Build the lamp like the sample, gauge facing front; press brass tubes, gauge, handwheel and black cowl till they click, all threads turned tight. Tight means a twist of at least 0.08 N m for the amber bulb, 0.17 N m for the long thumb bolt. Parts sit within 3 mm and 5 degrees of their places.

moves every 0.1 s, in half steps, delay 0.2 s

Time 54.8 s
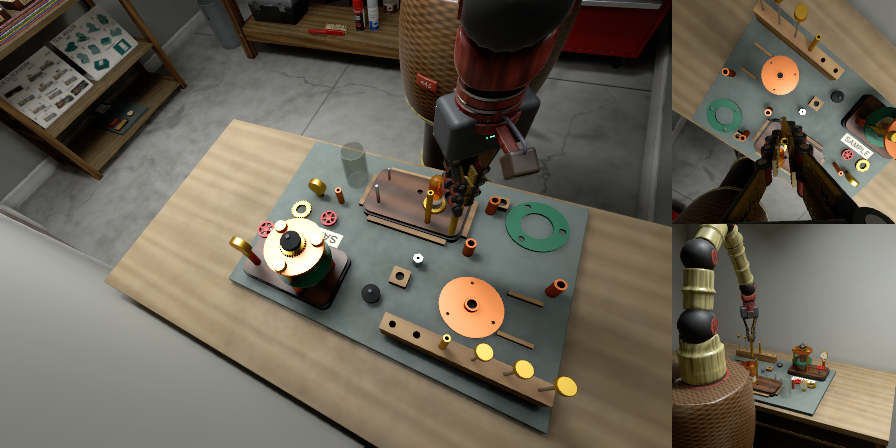C559 R530607319499600499402499478009e546459386

R544512594499500508500
R535516577499500508500
R522518549
R512520527501500502500
R507520518500500503500
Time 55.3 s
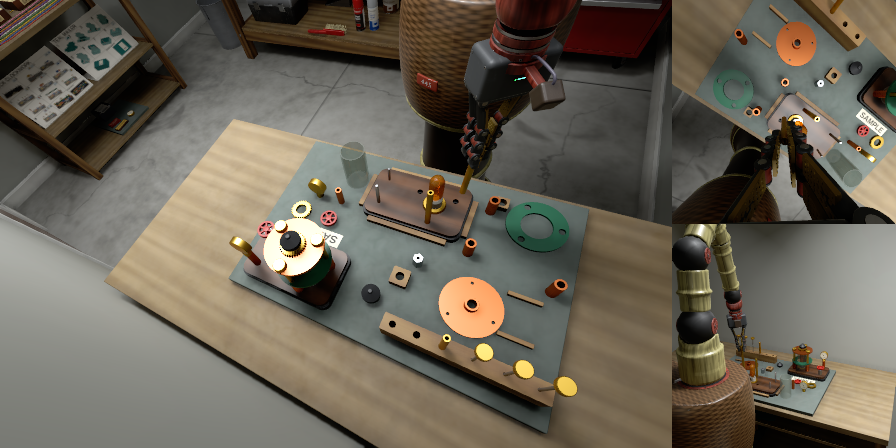C559 R541611342492600498403492478009e553453398

R507520521
R508518522498500504500
R507518518
R505518512498500504500
R501520507498500504500
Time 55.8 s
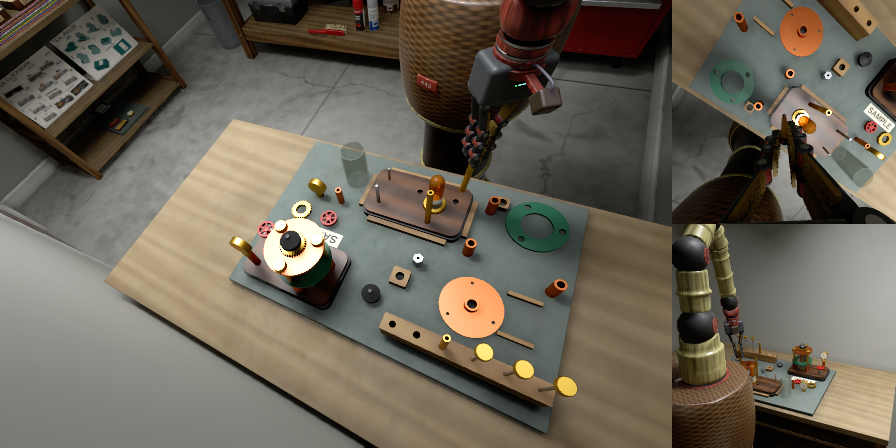C559 R542617346490599498403490478009e555456399

R501520504498500504500
R499518506498500504500
R499512506
R499504506498498501500
R500500503
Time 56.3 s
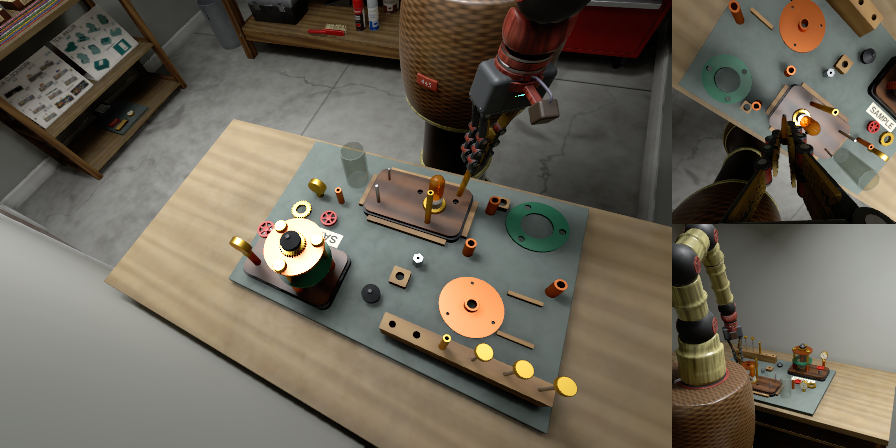C559 R543623347487599497403486478009e558473415

hold
hold
hold
hold
R499496506
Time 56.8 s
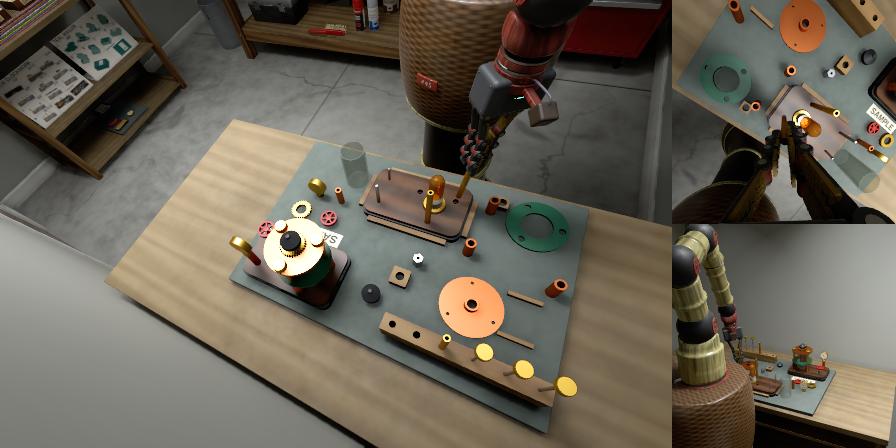C559 R543623347486599497404486477009e558475417

R499496506
hold
hold
R498506501
R498508501
hold
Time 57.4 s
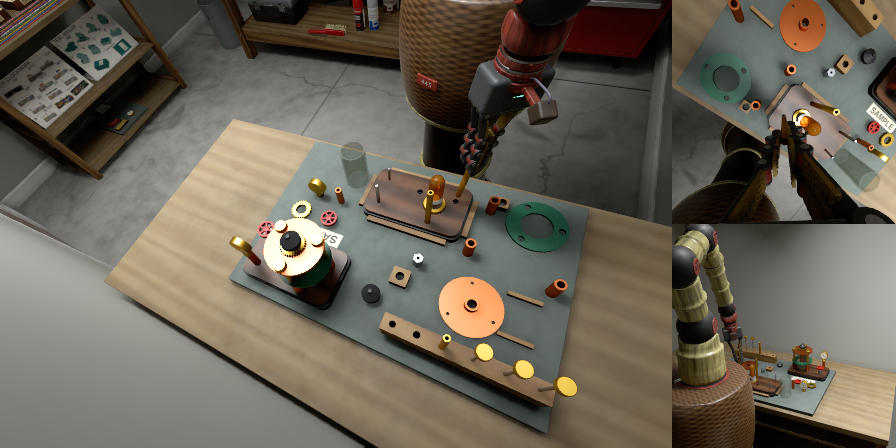C559 R543623348486599496404486477009e558474417

hold
R500496503
hold
hold
hold
